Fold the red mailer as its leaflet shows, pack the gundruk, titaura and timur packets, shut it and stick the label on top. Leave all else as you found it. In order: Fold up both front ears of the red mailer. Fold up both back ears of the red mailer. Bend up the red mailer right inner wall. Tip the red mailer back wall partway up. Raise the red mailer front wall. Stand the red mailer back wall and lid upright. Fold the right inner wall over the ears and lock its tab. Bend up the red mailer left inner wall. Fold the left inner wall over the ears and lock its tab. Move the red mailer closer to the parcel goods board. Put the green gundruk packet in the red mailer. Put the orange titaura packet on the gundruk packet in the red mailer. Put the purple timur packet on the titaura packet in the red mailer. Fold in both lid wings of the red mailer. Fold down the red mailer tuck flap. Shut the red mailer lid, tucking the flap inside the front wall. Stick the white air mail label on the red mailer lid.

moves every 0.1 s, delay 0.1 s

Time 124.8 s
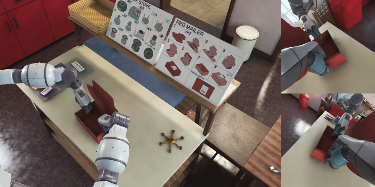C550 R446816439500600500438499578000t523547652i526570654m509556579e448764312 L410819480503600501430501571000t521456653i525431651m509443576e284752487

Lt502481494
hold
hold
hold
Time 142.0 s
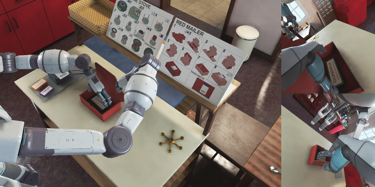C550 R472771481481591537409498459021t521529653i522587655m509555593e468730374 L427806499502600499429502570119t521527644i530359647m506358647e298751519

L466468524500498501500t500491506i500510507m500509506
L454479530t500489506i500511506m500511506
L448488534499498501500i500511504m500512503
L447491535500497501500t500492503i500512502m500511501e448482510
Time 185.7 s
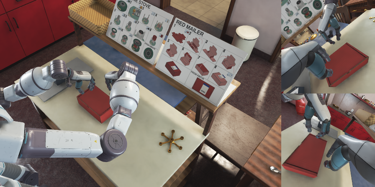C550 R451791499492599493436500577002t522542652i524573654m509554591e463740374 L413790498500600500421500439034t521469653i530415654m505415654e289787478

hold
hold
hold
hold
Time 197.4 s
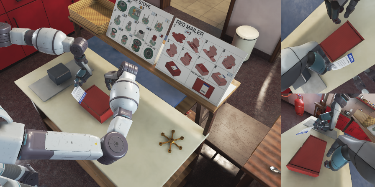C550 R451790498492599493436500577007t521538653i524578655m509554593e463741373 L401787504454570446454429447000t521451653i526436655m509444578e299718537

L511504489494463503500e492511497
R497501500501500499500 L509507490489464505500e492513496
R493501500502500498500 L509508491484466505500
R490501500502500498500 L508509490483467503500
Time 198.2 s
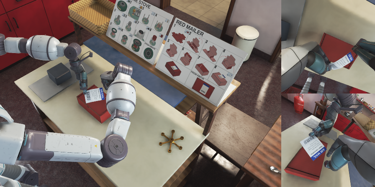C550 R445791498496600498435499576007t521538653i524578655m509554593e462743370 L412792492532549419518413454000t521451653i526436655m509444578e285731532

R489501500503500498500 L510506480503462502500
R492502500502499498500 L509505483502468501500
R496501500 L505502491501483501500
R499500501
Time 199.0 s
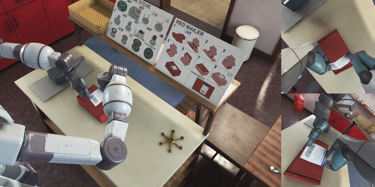C550 R441792498499600502435498576007t521538653i524578655m509554593e462744369 L417794487561553441538415464000t521451653i526436655m509444578e282735530

R484513501 L498521501
R484520500 L496523503
R491520500500501500500 L496516506
R496521499 L497509504499500502500
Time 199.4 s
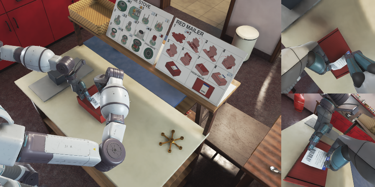C550 R436800498499600501436498577007t521538653i524578655m509554593e460748368 L415803488561553441539415464000t521451653i526436655m509444578e281738528

R499520499500500500500 L499504500497500504500
R501514500 L501500500496500504500e507496502
R500510500 L500500500495500504500
R499507500 L500500500495500504500
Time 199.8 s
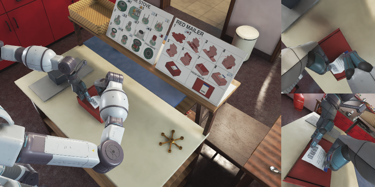C550 R436806498499600501436498576007t521538653i524578655m509554593e458750368 L415803488558552437544415470000t521451653i526436655m509444578e283737529

R499506500 L500500501496500504500
R500504500
hold
hold
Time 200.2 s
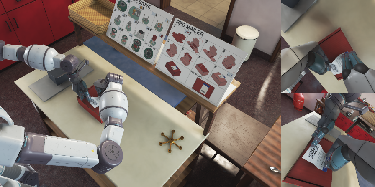C550 R435806498499600501436498576007t521538653i524578655m509554593e457750368 L415803488556552436546416472000t522451653i526436655m509444578e285737529

hold
hold
hold
hold
Ri499501501 L501500501
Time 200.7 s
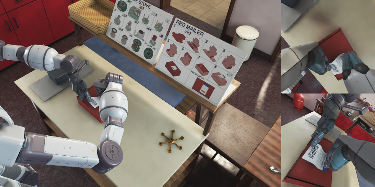C550 R435806498499600501436498576008t521538653i524578655m509554593e457750368 L415803488556552436546416472000t522451653i526436655m509444578e285738529

Ri499502501
hold
Lt503488496i501511496
hold
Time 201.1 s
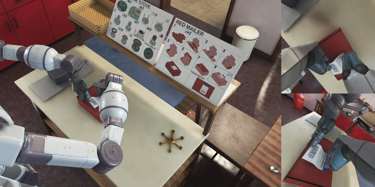C550 R435806498499600502435498576007t521538653i523577655m509554593e457750368 L415803488556552436546416472000t521451653i525436655m509444578e285738529

R501504500 L502499501499500501500t502494498i501505498
R501505500i499503500e502498500 L503497500498500503500t501500500i501500500
L503497500498501503500t500501500
Li500499500
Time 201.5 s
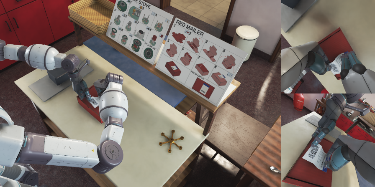C550 R435806498499600502435498576008t521538653i523578655m509554593e458750368 L416802488555552435548417474000t521452653i526435655m509444578e287737529

Rt500500501i499503501 L501500500499500500500t500501500
Lt500501500i499499500
Lt500505500i499495500m500500501
Lt500508500i498487500m500501506
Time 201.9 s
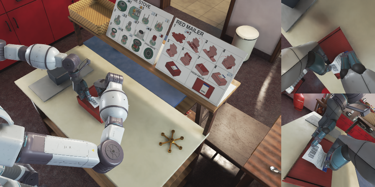C550 R436806498499600501436498576007t522539654i523579655m509554593e458750368 L416802488555552434548416474000t521454653i525433655m509444578e287737529

Rt500499500i499502500 Li498486499m500501507
R500506500 Lt500503500i498489498m500504507
Rt500498500 Li499493498m500501507
Li499497499m500500507
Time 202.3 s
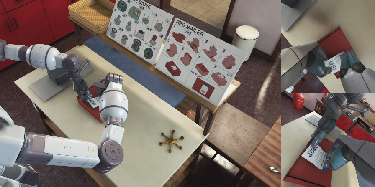C550 R436806498499600501436498576007t522540653i523580655m509554593e458750369 L416802488555552434548416474007t521460653i523420653m509447587e287737529

Rt499497500i500500499 L500500502i499499501
Rt498497500i500499499
Rt498497500 Li500502501
Rt499499500 Li500503501m500500501
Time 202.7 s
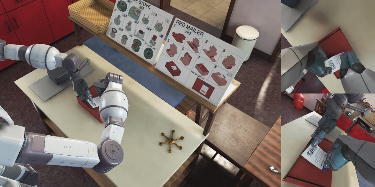C550 R435806498499600501436499576007t522539653i523579654m509554593e458750369 L416802488555552434548416474008t521460653i523419654m509446592e287737529

Rt500506499i501494499m500500497 Li500504501
Rt501514496i502487496m500499496 Li500504500
Rt501520494i503482494 Li500504500
Rt501515495i502488496m500500496 Li500503500
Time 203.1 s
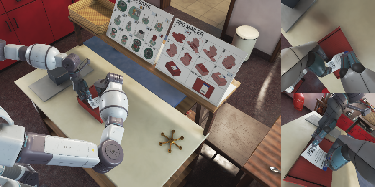C550 R436807498499600501436499576000t523551649i525567651m509553590e458750368 L416802488555552434548416474005t521460653i523424655m509446593e287737529

Rt500505499i500497500m500500496 L500500500
Rt499487504i498511504m500500503 L499500498
Rm500501506 L498500497
Rt498487503i498511503m500502504 L497500497
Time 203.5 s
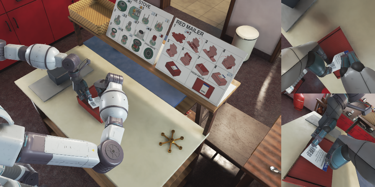C550 R435807498499600501435498576000t522546652i524572653m509553591e458750368 L416801488555552434548416474004t521460653i524425655m509446593e287737529

Rt499489502i499508502m500501502 L497501497
Rt498491502i499506502 L497500497
Rt498491502i499506501 L495500494
L491500490i500499499
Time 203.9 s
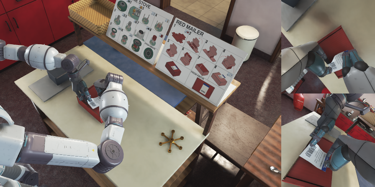C550 R435806498499600502436498576009t522538653i523579655m509554593e458750368 L415801486555552435548416474004t521460653i524425655m509446593e285737529

Rt498494501 L487503485501498499500
L486505479502494497500
Rt498498500i500500501 L489509478503491494500i499498500
Rt497498500i500498500 L495512483505488492500i499498501
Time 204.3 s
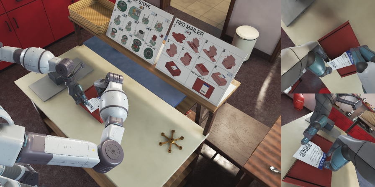C550 R435806498499600501436498576013t522535654i523582656m509554593e458750369 L410804478562551441546415475005t521460653i524424654m509446593e278740527

Rt497499500i500497499 L502516489505487492500e487513491
Rt497500500i500497499 L506523493504489493500e491518487
Rt497501500 L508522498502492495500e493523484
Ri500499500 L507514503501496497500e496519487
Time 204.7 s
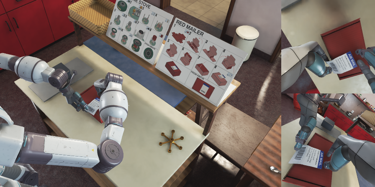C550 R435806498499600501436499577011t522535654i523579655m509554593e458749369 L413812476576547455541412477005t521460653i523423655m509446593e274748522

Rt497501500 L505505504e499510493
Rt498502500
L501501502
Rt498502500
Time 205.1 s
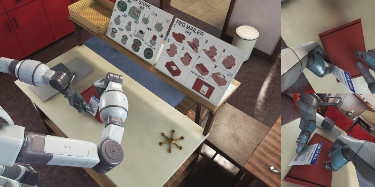C550 R435806498499600501436499577009t521537654i523578655m509554593e458749369 L414813477577547456540411477005t521460653i523423655m509446593e274751520

hold
Rt498502499 Li500501500
hold
L500501501t501499501
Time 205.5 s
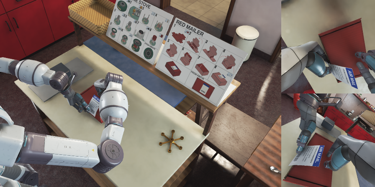C550 R436806498499600501436499576009t521537653i523578655m509554593e458749369 L414813477577547456540412477005t521460653i524424655m509446593e274751520

hold
Rt499503500
Lt501499500
hold
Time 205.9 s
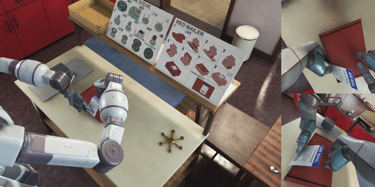C550 R436806498499600501436499577009t521537654i523578655m509554593e458749369 L414813477577547456540411477005t521460654i524424655m509446593e274751520

hold
Rt499503499 L499499499t501499499
L498496498
L497493497i500500499
L498492497t500501500
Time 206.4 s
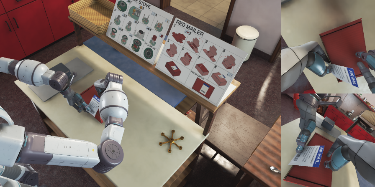C550 R436806498499600501436499576009t521537653i523578655m509554593e458749369 L413811476577547456540412477004t522459653i524424655m509446593e273750520

Rt499504499 L499492498
L499493499
L499496500
Rt500504500
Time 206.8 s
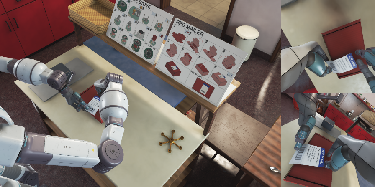C550 R436806498499600501436499576008t521538653i523578655m509554593e458749369 L412808475577547456540412477004t522460653i524424654m509446593e272749520

Li500500501
hold
hold
Rt500503499
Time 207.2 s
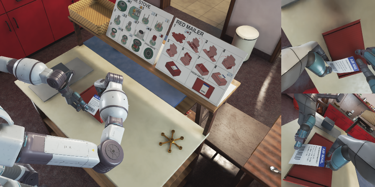C550 R436806498499600501436499576008t521538654i523578655m509554593e458749369 L412808475577547456540412477004t522460653i524424655m509446593e272749520

hold
hold
hold
hold
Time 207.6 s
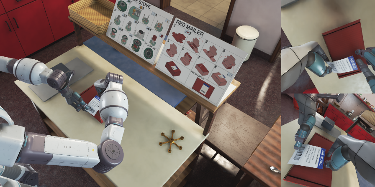C550 R436806498499600501436499576008t521538653i523578655m509554593e458749369 L412808475577547456540412477004t522460653i524424655m509446593e272749520

hold
R500488501 L500493503497501504500
R502471503i500501500 L500486506494502507500
R504459505t500499500 L501482509492503508500
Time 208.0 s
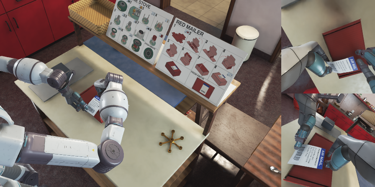C550 R436800499499600501435499576005t521541653i523578655m509554593e460748369 L412805476574548453544413480004t522460653i524424655m509446593e274748522

R504464503t500498500 L500485509492503508500
R502478502 L503488511493503507500
Rt500498500 L506490513494503506500
L507493515494502506500i499500499
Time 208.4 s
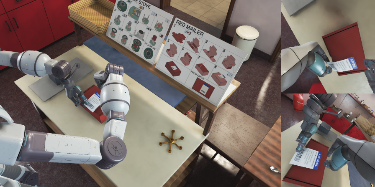C550 R437790500499600502435498576007t521539653i523579655m509554593e462744370 L412800480567550446552416486004t522460653i524424655m509446593e279744525

L507495517495502506500e515492506
L508495517496502505500e516492505
L507496515496502505500i499499500e514494503
L504498509
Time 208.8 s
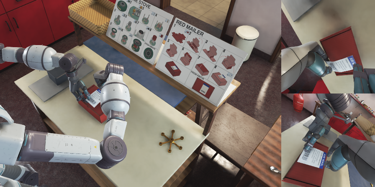C550 R437790500499600501436498576008t521538653i523579655m509554593e462744370 L415797487561551440558419491004t522460653i524424654m509446593e286741527

hold
L500501499500500500500
hold
L500500500
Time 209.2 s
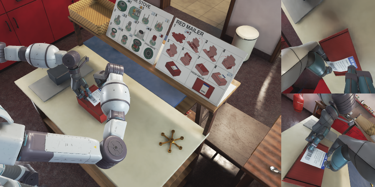C550 R437790500499600501436498576008t521538653i523579655m509554593e462744370 L416797488560551439560420492005t522460653i524424654m509446593e286740527

Li500500501
hold
R501501499
hold
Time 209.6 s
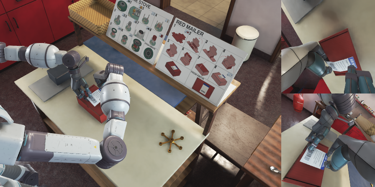C550 R437790500499600501436498576008t521538653i523579655m509554593e462744370 L416797488560551439560420492005t522460653i524423655m509446593e286740527

R500501500
Li500501500
hold
hold
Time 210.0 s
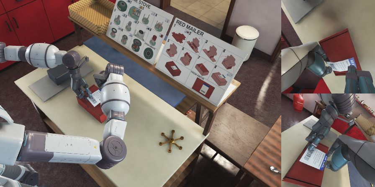C550 R437790500499600501436498576008t521538653i523579655m509554593e462744370 L416797488560551439560420492005t522460653i524424655m509446593e286740527

R497513499 L500504500501500499500
R494525498 L500509501502499498500i500500499
R494531498 L500512501502498498500
R497527499 L501509501502498497500
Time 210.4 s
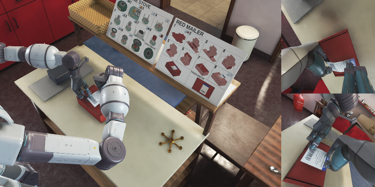C550 R435799499499600501435498576008t521538653i523579655m509554593e459748369 L416800489562551441558419491004t522460653i524425655m509446593e285742526

R498522499500499500500
R499515500
R500508501 L500500500i499500500
R500507499
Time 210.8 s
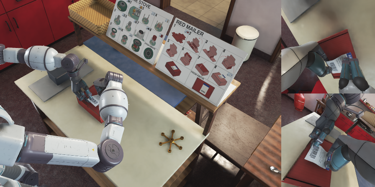C550 R435806499499600501435498576008t521538653i523579655m509554593e457750370 L416801489564551442557418490004t522460653i524424655m509446593e284742526

R500505499 Li499499500
R500506499
Rt501500501i500499500
R501506499
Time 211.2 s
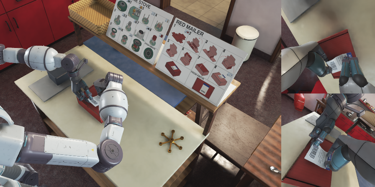C550 R435806499499600501435498576008t521538653i523579655m509554593e457750369 L416801489564551442557418490005t522460653i524424655m509446593e284742526

hold
hold
hold
Li499500501
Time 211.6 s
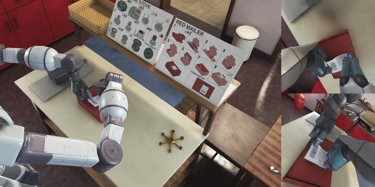C550 R435806499499600501435499576007t521539653i523578655m509554593e457750370 L416802489563551442557418490005t522460653i524424655m509446593e284742526

L501499501
Rt501498500
L501499501
Rt501498501
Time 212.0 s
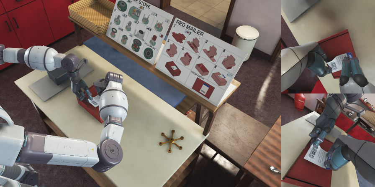C550 R435806499499600501435499576007t521539653i523578655m509554593e457750370 L416801489563551442557418490005t522460653i523423656m509446593e284742526

Li500501499
R500506499t501498501
R500503499
R500497499e503496498 L501500501501500499500
